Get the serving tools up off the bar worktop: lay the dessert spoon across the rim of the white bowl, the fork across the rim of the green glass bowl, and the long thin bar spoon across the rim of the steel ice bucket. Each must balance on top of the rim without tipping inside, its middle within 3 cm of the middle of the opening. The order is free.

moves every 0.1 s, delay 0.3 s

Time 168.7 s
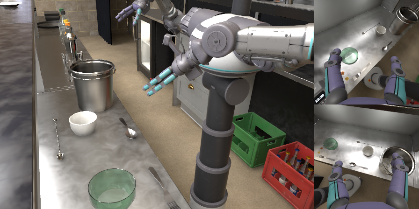C527 R471540493441565452434495575083t500450596i508549597m492549597e520550547 L499554385432564536541491591083t500550596i508451597m492451597e579524347

hold
R500501500 L500501500
R500506500e500506500 L500506500e500506500
R500512500e500512500 L500512500e500513500
R500517500e499518500 L500516500e500518500
R500521500e500521500 L500521500e500520500
R500525500e503524500 L500526500e500522500
R500525500e503523500 L500525500e500522500
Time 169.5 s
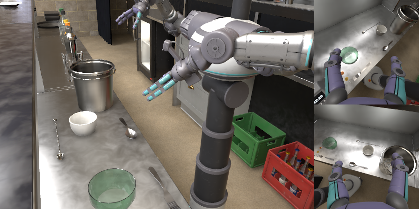C527 R471544493441565452434495575083t500450596i508549597m492549597e520552547 L499558385432564536541491591083t500550596i508451597m492451597e579527347

R500523500e501523500 L501523500e500522500
R500519500e500520500 L500519500e500521500
R500519500e500520500 L500519500e500520500
R500520500e500520500 L500520500e500520500
R501521500e501521500 L500521500e500520500
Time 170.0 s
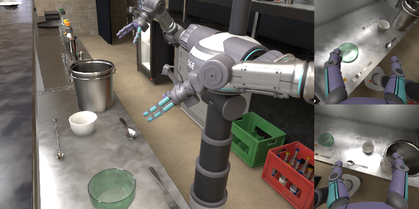C527 R471557493441565452434495575083t500450596i508549597m492549597e521565547 L499571385432564536541491591083t500550596i508451597m492451597e579538347

R501519500e500520500 L500519500e500520500
R500519500e499519500 L500519501e500520500
R500521500e500521500 L500521500e500521500
R500520500e500521500 L500521500e500521500
R500520500e500520500 L500520500e500520500
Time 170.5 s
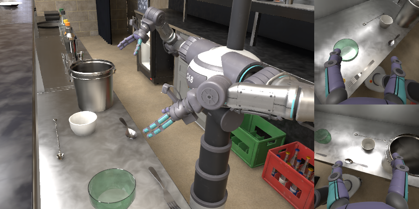C527 R471568493441565452434495575083t500450596i508549597m492549597e521576547 L499582385432564536541491591083t500550596i508451597m492451597e578550347

R500520500e499520500 L501519500e500520500
R500519500e499520500 L501519500e500520500
R500519500e500519500 L500519500e500519500
R500517500e499518500 L500517500e500519500
R500512500e496515500 L500512500e500517501
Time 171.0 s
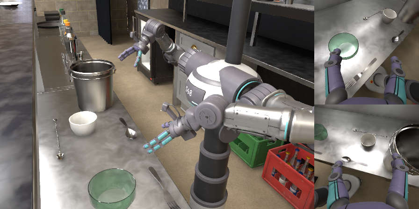C527 R471579493441565452434495575083t500450596i508549597m492549597e521587547 L499593385432564536541491591083t500550596i508451597m492451597e579561347

R500506500e496508500 L500506500e499510501
hold
hold
hold
hold
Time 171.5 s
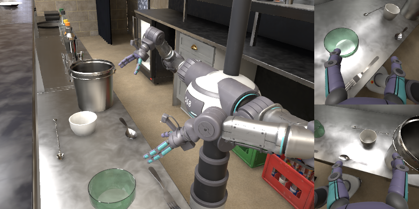C527 R471586493441565452434495575083t500450596i508549597m492549597e520596547 L499600385432564536541491591083t500550596i508451597m492451597e579570347

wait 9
R493505490500501499500
R485510479
R479515471501501498500
R475519466501502497500
R473520463501502498500
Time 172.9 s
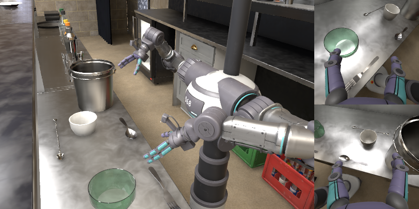C527 R469587491441565453434496575083t500450596i508549597m492549597e519594547 L499600385432564536541491591083t500550596i508451597m492451597e579570347

R473520462501502498500
R473520462501502497500
R473520462501502497500
R473519462501502498500
R473518462501502498500
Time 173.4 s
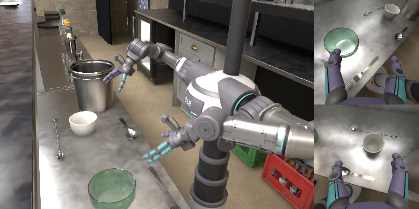C527 R456597473442569456437497577083t500450596i508549597m492549597e502583540 L499600385432564536541491591083t500550596i508451597m492451597e579570347

R473516461501502498500
R472514461501502498500
R472513461501501498500e477501457
R472513460501501498500
R472514460501502498500
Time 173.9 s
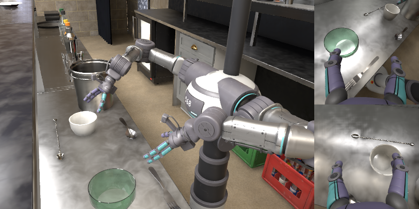C527 R441607452444572459439498580083t500450596i508549597m492549597e483575522 L499600385432564536541491591083t500550596i508451597m492451597e579570347

R473515461501502498500
R476517466500502498500
R480519473500501499500
R487519485
R493517494
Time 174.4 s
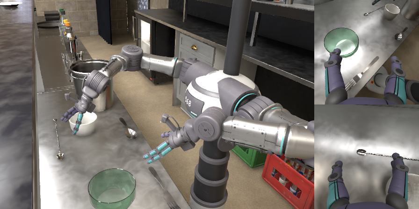C527 R425615430447576462442499581083t500450596i508549597m492549597e473577495 L499600385432564536541491591083t500550596i508451597m492451597e579570347

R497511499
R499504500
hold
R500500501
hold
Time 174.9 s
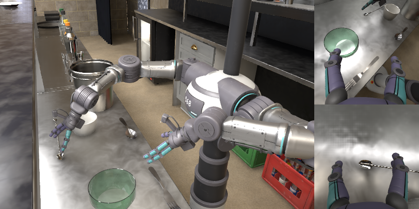C527 R419624422447576463442500582083t500450596i508549597m492549597e472583483 L499600385432564536541491591083t500550596i508451597m492451597e579570347

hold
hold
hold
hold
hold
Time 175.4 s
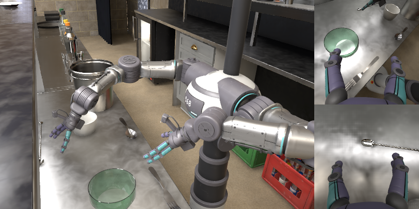C527 R419625422447576463442500582083t500450596i508549597m492549597e472583484 L499600385432564536541491591083t500550596i508451597m492451597e579570347

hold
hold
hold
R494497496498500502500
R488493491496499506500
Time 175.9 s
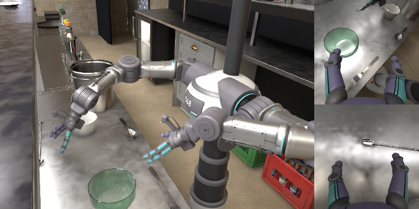C527 R419625422447576463442500582083t500450596i508549597m492549597e472583484 L499600385432564536541491591083t500550596i508451597m492451597e579570347

R483490488494498508500
R479488487492498510500
R479488486492498510500
R480490487493498509500
R484491489494499508500
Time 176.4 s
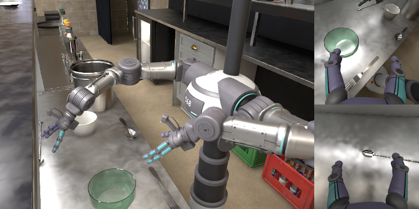C527 R413621418441568457441500581083t500450596i508549597m492549597e473584480 L499600385432564536541491591083t500550596i508451597m492451597e579570347

R488493492496499506500
R493496496498499504500
hold
hold
hold
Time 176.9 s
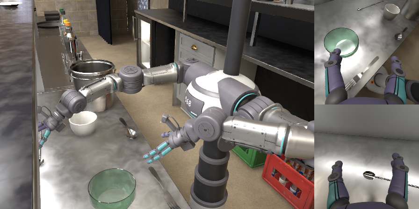C527 R404616412434554448439500579083t500450596i508549597m492549597e475588470 L499600385432564536541491591083t500550596i508451597m492451597e579570347

R500502500 L500502500
R500508500e500511500 L500508500e500508500
R500516500e500519501 L500516500e500517500
R500523500e500523501 L500522500e500522500
R500525500e500524500 L500525500e500523500
R501526500e500524500 L501526501e500523499
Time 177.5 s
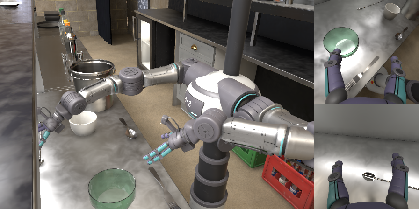C527 R404618412433553448438500579083t500450596i508549597m492549597e475590469 L499602385432564536541491591083t500550596i508451597m492451597e579571347

R500521500e500520500 L501522501e500520500
R500515500e500518501 L500516500e500519500
R500509500e499513502 L500509500e500516501
Le500507501
hold
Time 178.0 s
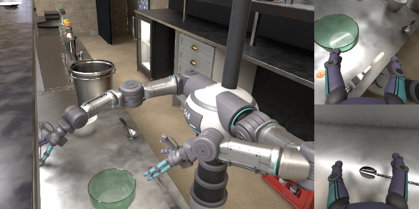C527 R404631412433553448438500579083t500450596i508549597m492549597e475603469 L499615385432564536541491591083t500550596i508451597m492451597e579583347

hold
hold
hold
R501504500
R501507500499501500500
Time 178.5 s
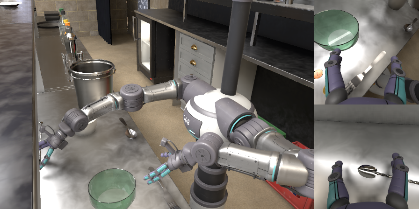C527 R404634412433553448438500579083t500450596i508549597m492549597e475606469 L499617385432564536541491591083t500550596i508451597m492451597e579587347

R500508501 L500500500
R500507501
R500506500
hold
hold
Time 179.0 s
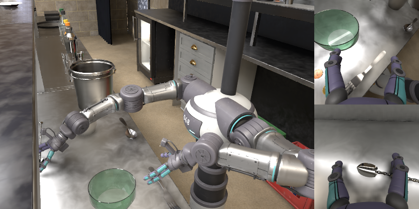C527 R404636412433553448439500579083t500450596i508549597m492549597e475607469 L499617385432564536541491591083t500550596i508451597m492451597e579587347

R502501502
R506498502
R511498502499499498500m500498501
R516498502
R521499502501498498500m500499500e495494523
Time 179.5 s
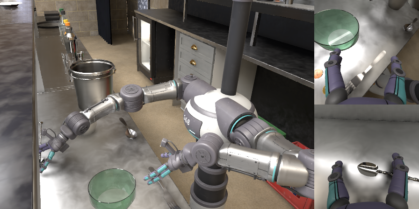C527 R404636412432553449439499579083t500450596i508549597m492550596e475607470 L499617385432564536541491591083t500550596i508451597m492451597e579587347

R526500502502496497500e496494522
R528500503503496497500e497493520
R528499503503496497500
R528499502503495496500
R528500501503495496500
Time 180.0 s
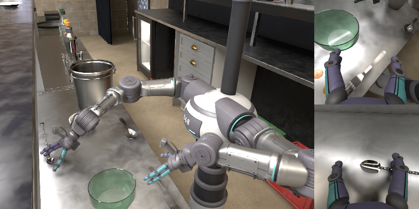C527 R415636413437556447436500576083t500450596i508549597m492549597e473603481 L499617385432564536541491591083t500550596i508451597m492451597e579587347

R528500501503496497500
R528500502503496497500
R528500502503496497500
R528500502503496497500
R528499502503495497500
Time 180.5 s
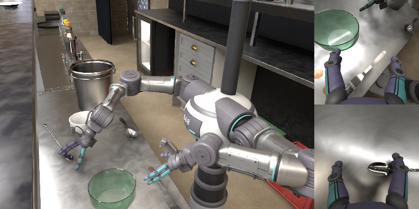C527 R431636414445563445430500571083t500450596i508549597m492549597e472599488 L499617385432564536541491591083t500550596i508451597m492451597e579587347

R528500502503495497500
R525500502503496497500
R520499501502497498500
R511500501
hold
